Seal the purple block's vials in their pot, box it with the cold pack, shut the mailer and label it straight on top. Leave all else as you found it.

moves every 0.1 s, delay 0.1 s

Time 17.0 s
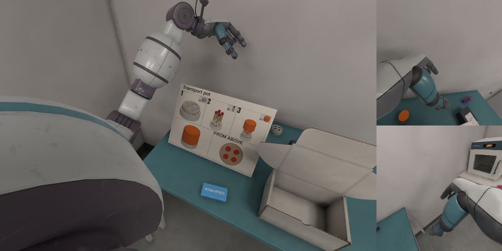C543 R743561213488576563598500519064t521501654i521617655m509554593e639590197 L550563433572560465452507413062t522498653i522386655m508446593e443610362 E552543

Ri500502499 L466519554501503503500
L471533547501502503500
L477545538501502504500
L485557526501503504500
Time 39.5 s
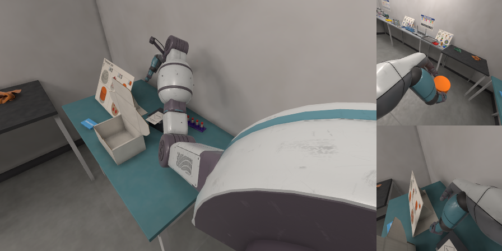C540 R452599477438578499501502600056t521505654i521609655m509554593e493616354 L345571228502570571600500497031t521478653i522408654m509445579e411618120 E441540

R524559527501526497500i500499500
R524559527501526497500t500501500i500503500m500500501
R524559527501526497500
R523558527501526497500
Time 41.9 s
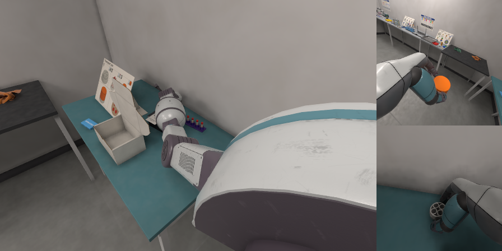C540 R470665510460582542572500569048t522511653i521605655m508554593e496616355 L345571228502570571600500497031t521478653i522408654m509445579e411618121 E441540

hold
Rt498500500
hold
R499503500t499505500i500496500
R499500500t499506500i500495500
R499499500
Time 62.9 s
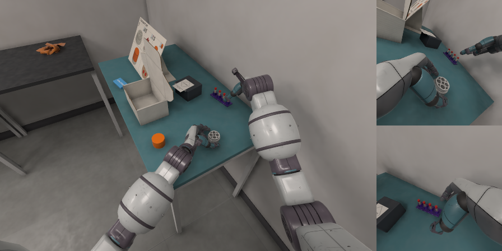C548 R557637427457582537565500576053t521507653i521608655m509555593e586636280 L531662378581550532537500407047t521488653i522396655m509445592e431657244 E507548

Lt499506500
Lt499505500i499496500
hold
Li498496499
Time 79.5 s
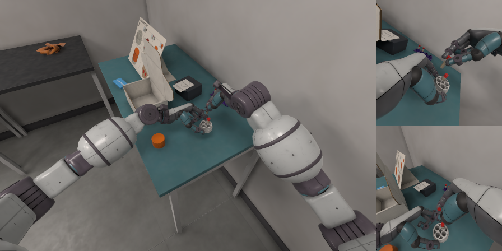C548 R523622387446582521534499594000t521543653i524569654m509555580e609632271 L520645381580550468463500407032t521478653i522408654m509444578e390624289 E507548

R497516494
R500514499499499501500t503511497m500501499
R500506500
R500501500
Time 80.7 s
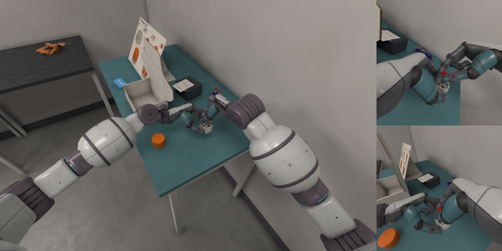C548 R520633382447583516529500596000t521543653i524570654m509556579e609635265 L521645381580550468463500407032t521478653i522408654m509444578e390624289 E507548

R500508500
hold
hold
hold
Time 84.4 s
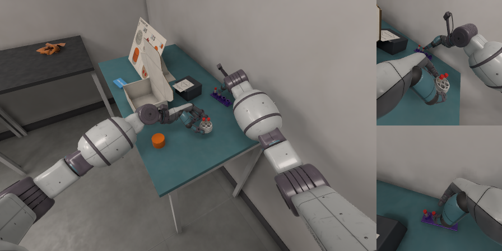C548 R551648452464582544577500564016t521532653i523584655m509554593e583621300 L520645381580550468463500407032t521478653i522408654m509444578e390624289 E507548

R493514508t500502500i500497500
R495510506t500505499i500495499m500500498
R497505503t500499500i500499500m500500501
Rt500499500m500500501
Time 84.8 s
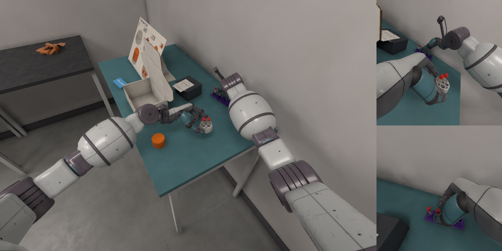C548 R549653455464582544577500564009t522537653i523579654m508554591e579620301 L520645381580550468463500407032t521478653i522408654m509444578e390624289 E507548

hold
Ri500501500
hold
Rt500502500i500497500
Rt500504500i500496500
Ri500496500
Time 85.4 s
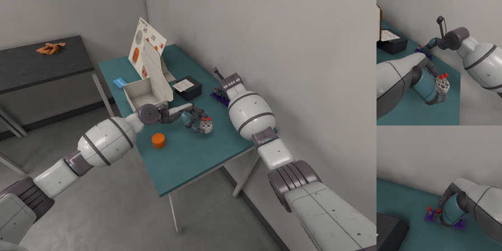C548 R549653455464582544577500563012t522535653i523581655m508554593e578620302 L520645381580550468463500407032t521478653i522408654m509444578e390624289 E507548

Rt500503500i501496500
Rt500503500i501496500
Rt500503500i501496500
Rt499503500i500496500
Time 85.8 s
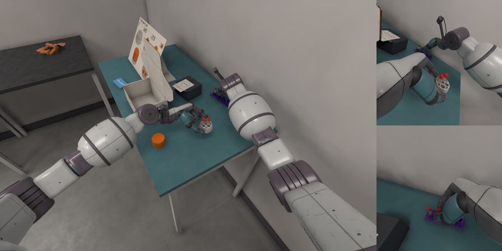C548 R549653455464582544577500563005t522539653i524575655m508554593e578620302 L520645381580550468463500407032t521478653i522408654m509444578e390624289 E507548

Rt500503500i500496500
Rt500504500i500496500
Rt500501500i500499500
Rt501504498i501495498m500500498
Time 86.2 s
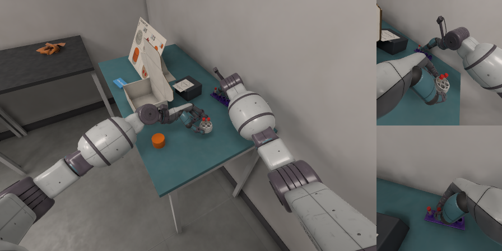C548 R549653455464582544577500563000t521542653i524572655m508554593e578620302 L520645381580550468463500407032t521478653i522408654m509444578e390624289 E507548

Rt501508498i502492497m500499496
R500495500t501509497
R500484501i501492498m500500496
R500474498t501509498m500500496e507495502 Lt505465491
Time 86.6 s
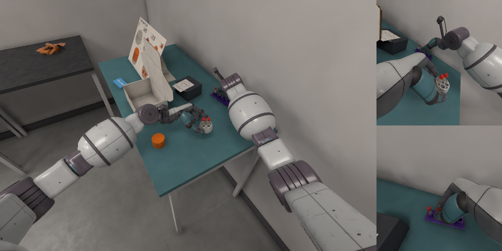C548 R549652455464582544577500563000t521543653i525570655m508553589e579620302 L520645381580550468463500407032t521478653i522408654m509444578e390624288 E507548

R498469493500498500500i501491497m500500496e511496499
R495471482500496500500m500500496e516503492
R491472470500493501500t502510497i501490497m501500496
R488473458499490501500i501491497m501500496
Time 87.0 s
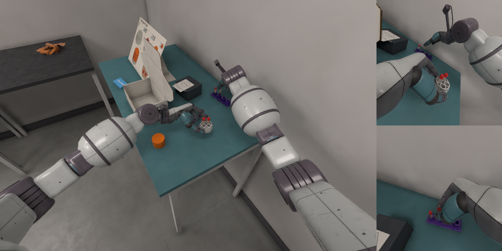C548 R548642452463582544576499565000t521543653i525570655m508554585e582619301 L521645381580550468463500407032t523478653i522408654m509444578e391624289 E507548

R486470450499487501500m500500497
R484469446500486500500m500501497e531511473
R483472443500486500500e531509473
R482475442499486501500e529508474
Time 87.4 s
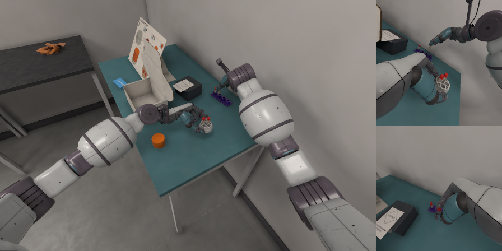C548 R542629430456582537563499577000t521543653i524570655m509554580e596626288 L520645381580550468463500407032t523478653i522408654m509444578e390624289 E507548

R482480440498485501500m500501499e527508473 Lt502465491
R482486439498485501500e526508471
R481491438499485501500e524508470
R481496439499486501500e523507469
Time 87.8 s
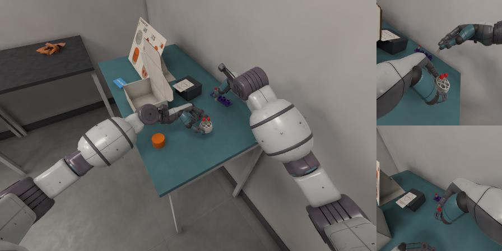C548 R535622408451582529550499587000t521543653i524570655m509555579e604629279 L520645381580550468463500407032t523478653i522408654m509444578e390625289 E507548

R482499441499487501500
R485501449499488501500
R488506460499490501500
R492513475499494500500
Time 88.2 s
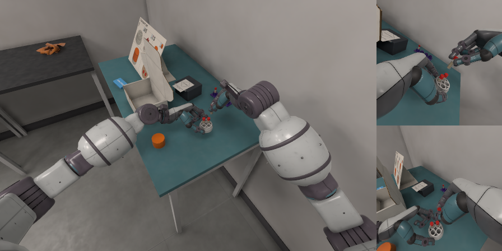C548 R528621384446582521534499594000t521543653i524570655m509556579e612632267 L520645381580550468463500407032t523478653i522408654m509444578e390625289 E507548

R496518489499497500500
R499517497
R500509500
R500502500
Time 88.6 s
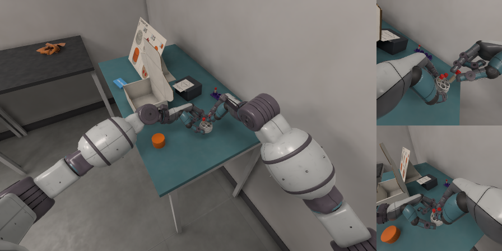C548 R526627377445582517529500596000t521543653i524570655m509556579e614634261 L520645381580550468463500407032t523478653i522408654m509444578e390625289 E507548

Lt501465491
hold
hold
R501504501
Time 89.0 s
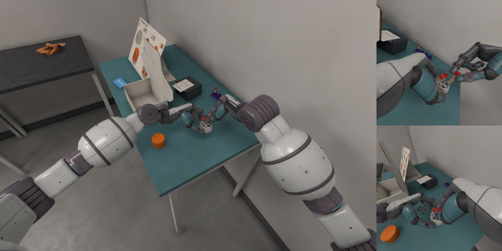C548 R526627377445582517529500596000t521543653i524570655m509556579e614635261 L520645381580550468463500407032t521478653i522408654m509444578e390625289 E507548

R501508502
R501511502
R500509501
hold
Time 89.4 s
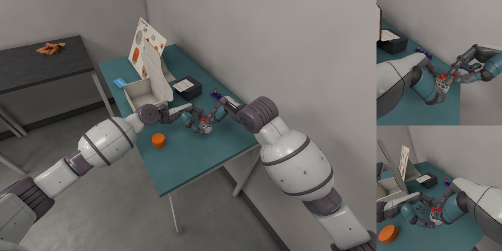C548 R526630378445582516529500596000t521543653i524570655m509556579e614635260 L520645381580550468463500407032t521478653i522408654m509444578e390625289 E507548

R500502500t503510497
hold
hold
R499500500t502506499i501496499
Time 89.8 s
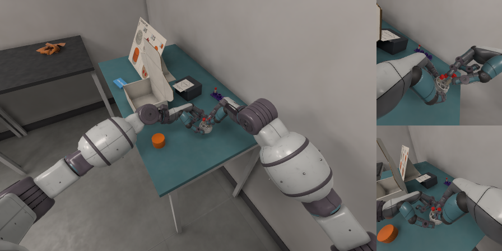C548 R526631378445582517529500596000t521543653i524569655m509556579e614635259 L520645381580550468463500407032t520478653i522408654m509444578e391625289 E507548

R499499500t499500500i500500501
R499498500i500501500
R500497500t500499500
R500494500i500501499
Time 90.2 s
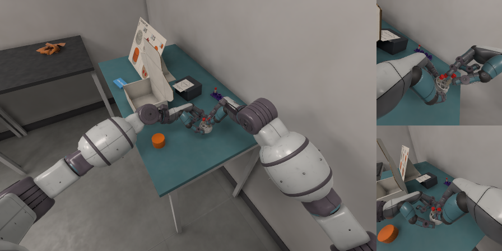C548 R526631378445582517529500596001t520541653i525571655m509556579e613635259 L521645381580550468463500407032t520478653i522408654m509444578e391625289 E507548

R501490500t501499500e504495506
R502484501t500495500i499505500m500500501
R503480503t500491500i498511500m500500502
R505482512500502500500t500489500i498513500m500499509
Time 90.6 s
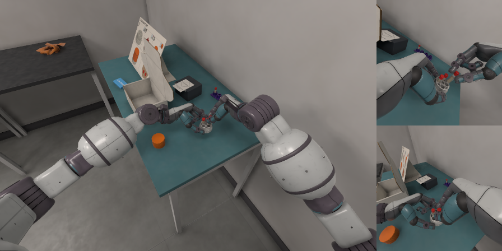C548 R527627378445582517529500596004t521540653i524573654m509556579e615634261 L521645381580550468463500407032t520478653i522408654m509444578e390625289 E507548

R507489524500505500500t501493500i499510500m500499506
R510497538500508500500m500497506
R513500550500510500500m500498505 Lt505465491
R515502557500512500500m499501506e480492531
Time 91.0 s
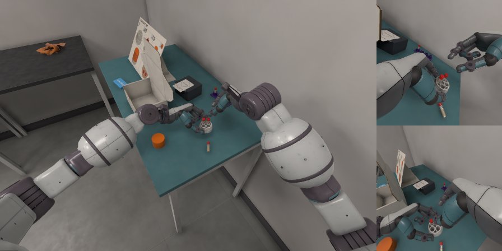C548 R529622387446582520535500594019t521530653i523586655m509554586e612632268 L520645381580550468463500407032t520478653i522408654m509444578e390625289 E507548

R516504560500513500500e479490533
R516508561501514499500m500501502e477491532
R516513561501514499500m500500501e473492530
R515519559501514499500m500500501e472492528
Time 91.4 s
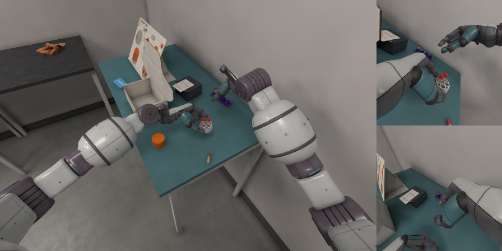C548 R536623411450582528550501587020t521529653i523587655m508554592e603628281 L520645381580550468463500407032t522478653i522408654m509444578e390624289 E507548

R515523558501514499500e471491527
R514529555501514499500e470491526
R514531554501514499500e469490526
R513529550502513499500e470487525
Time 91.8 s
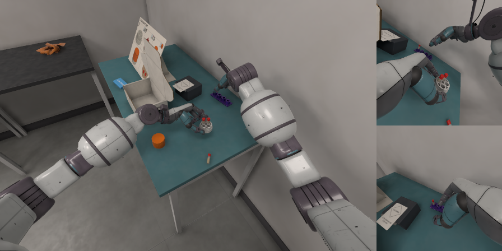C548 R542632435456582536565502576020t521529653i523587655m508554593e592624293 L521645381580550468463500407032t522478653i522408654m509444578e390625289 E507548

R511527544502511499500
R509520534501509499500
R506514523501507499500
R503508511
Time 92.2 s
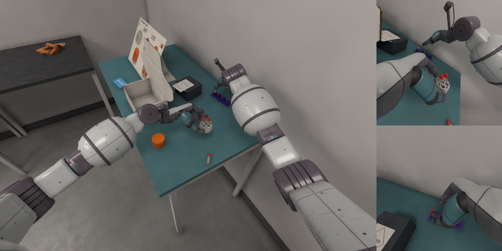C548 R547642453461582542575501566020t521529653i523587655m508554593e581618303 L521645381580550468463500407032t522478653i522408654m509444578e391624289 E507548

R501503504
hold
hold
hold
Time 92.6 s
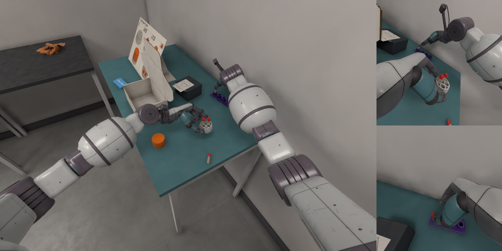C548 R548644457463582544577500564020t521529653i523587655m508554593e578617305 L521645381580550468463500407032t522478653i522408654m509444578e391625289 E507548

R497508503t500502500i500499500
R494514507t500505500i500496500
R492518509t500505500
R492517510t500501500i499500500
